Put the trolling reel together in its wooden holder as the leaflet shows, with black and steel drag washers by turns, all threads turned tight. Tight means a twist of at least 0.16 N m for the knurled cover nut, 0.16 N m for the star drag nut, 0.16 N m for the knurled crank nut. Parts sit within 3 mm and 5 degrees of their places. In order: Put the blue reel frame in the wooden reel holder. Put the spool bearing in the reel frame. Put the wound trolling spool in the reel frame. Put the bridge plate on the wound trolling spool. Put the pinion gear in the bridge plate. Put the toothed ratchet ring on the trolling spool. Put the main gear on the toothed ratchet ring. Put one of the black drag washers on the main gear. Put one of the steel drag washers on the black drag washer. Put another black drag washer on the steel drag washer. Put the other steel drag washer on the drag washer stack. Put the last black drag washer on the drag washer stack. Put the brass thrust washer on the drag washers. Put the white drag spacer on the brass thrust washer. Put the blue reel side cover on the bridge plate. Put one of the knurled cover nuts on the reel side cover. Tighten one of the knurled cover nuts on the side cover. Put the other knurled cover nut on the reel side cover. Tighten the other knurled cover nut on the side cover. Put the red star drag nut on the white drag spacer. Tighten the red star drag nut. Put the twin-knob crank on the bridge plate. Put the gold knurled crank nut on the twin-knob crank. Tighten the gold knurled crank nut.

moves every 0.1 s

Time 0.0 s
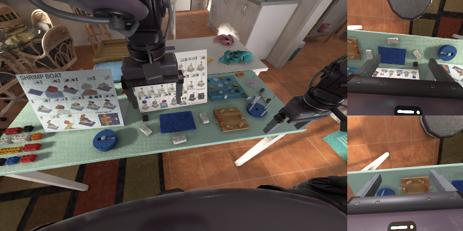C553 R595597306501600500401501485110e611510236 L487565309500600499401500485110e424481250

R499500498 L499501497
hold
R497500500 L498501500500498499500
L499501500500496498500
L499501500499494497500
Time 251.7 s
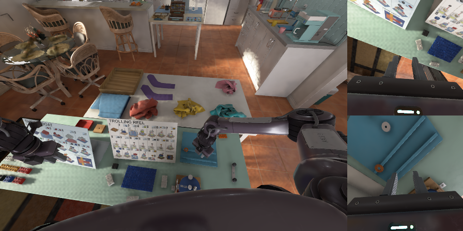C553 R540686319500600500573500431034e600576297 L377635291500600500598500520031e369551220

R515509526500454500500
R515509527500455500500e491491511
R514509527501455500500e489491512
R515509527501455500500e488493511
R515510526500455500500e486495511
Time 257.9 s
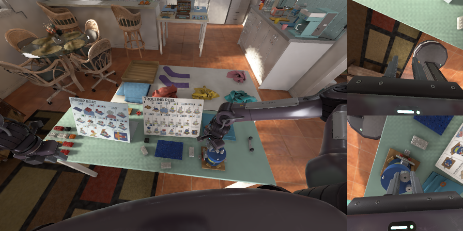C553 R551668322500600501458500591023e607554301 L378635292500600501598500520031e371551222

hold
hold
hold
hold
hold
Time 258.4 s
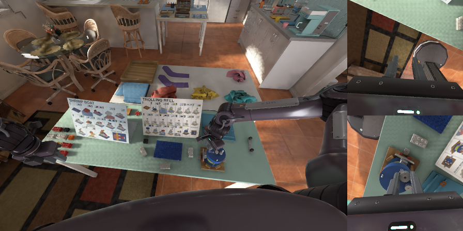C553 R550668321500600500458500591023e605553298 L377635291500600500598500520031e369551219

hold
hold
hold
R505500496500511500500
R509498490500521500500
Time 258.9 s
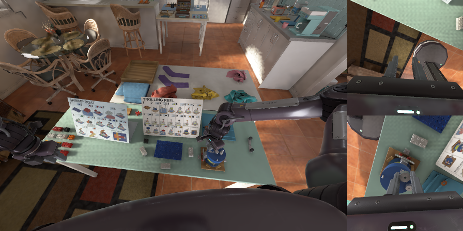C553 R550668321500600500464500593023e606554298 L377635291500600500598500519031e369551219

R519495479500519501500e521505477
R529494471500513501500e531503465
R530497471e527502465
R524502478500498500500
R515507488500483499500
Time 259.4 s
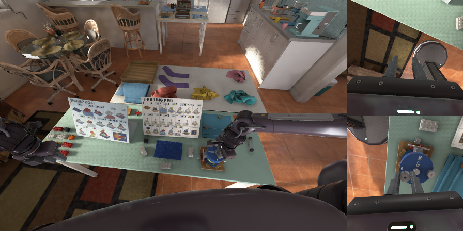C553 R563667309499600500482500598023e619555283 L377635291500600500598500520031e369551220

R506509495500473499500
R501509498500480500500
R500508499
R501505498
hold
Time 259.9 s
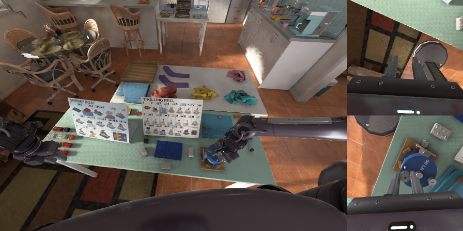C553 R564671307500600500457500590023e619556282 L377636291500600500598500520031e369551220

hold
hold
hold
hold
R500499500
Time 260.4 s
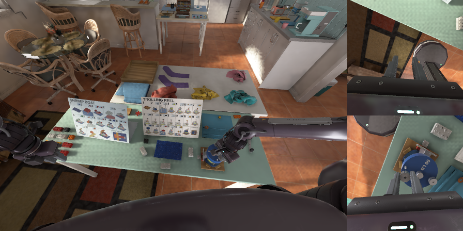C553 R564672307500600500457500590023e619556283 L377635291500600500598500520031e369551220

R500499500
hold
hold
hold
R500506499
R499513499
